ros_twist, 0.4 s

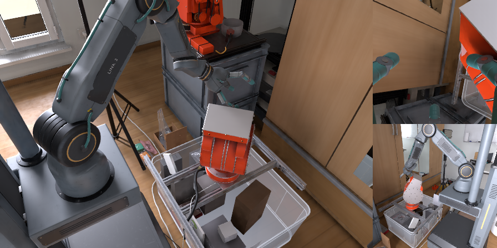R 669 80 742, 72 -36 -59, -50 33 -80, 107, tips 0 -63 146, 50 29 147, -55 31 147. Camera 82 -550 1386, 36 63 -69, 87 -50 0

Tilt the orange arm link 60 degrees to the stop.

twist: {linear: {x: -0.101, y: -0.107, z: -0.006}, angular: {x: 0.31, y: -0.10, z: -0.26}}
gripper: {position: 0.118}
thumb: {thumb_x: 0.000, thumb_y: 0.000, thumb_z: 0.000}
index: {index_x: 0.009, index_y: 0.005, index_z: -0.003}
middle: {middle_x: 0.000, middle_y: 0.000, middle_z: 0.000}
